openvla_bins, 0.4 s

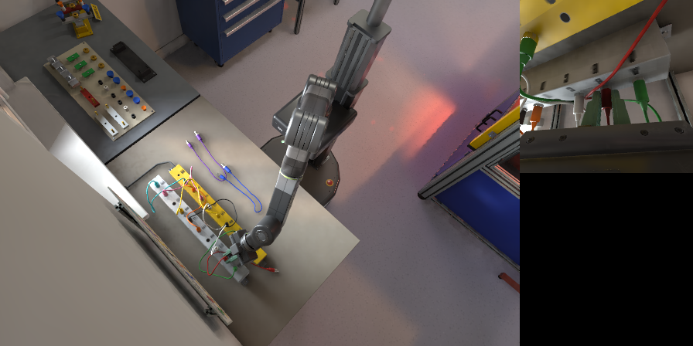R -115 307 1178, -62 54 58, 41 84 -34, 14. Base. Camera 1302, 5 -40 -92

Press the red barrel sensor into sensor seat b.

128 128 129 128 127 127 61 128 128 128
